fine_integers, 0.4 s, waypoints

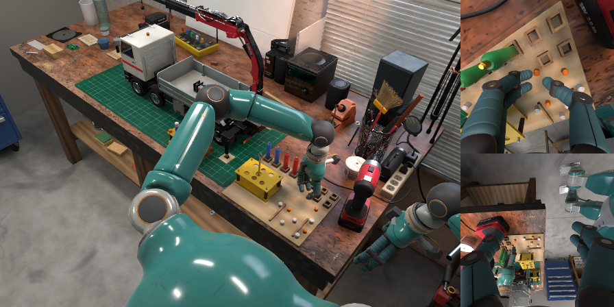R 360 -191 989, 4 33 -94, -99 12 0, 110, tips 0 -64 146, 12 63 147, -12 63 147. L 527 44 865, 0 1 -100, -63 -78 0, 15, tips 0 17 145, 12 -15 146, -12 -16 146. Base. Camera -227 -184 1735, 60 41 -69, 57 -82 0
36045,-19140,98932,-18989,21504,3240,10980,0,-6381,14574,1151,6308,14680,-1152,6308,14680,52679,4443,86488,-29536,10505,85,1541,0,1697,14517,1152,-1543,14618,-1151,-1566,14642,0,0,0

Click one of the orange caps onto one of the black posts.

36057,-19146,98952,-18989,21504,3240,10991,0,-6405,14567,1151,6264,14717,-1152,6264,14717,52687,4449,85621,-29538,10498,83,1570,0,1735,14528,1152,-1588,14683,-1152,-1581,14602,-4,-3,-1
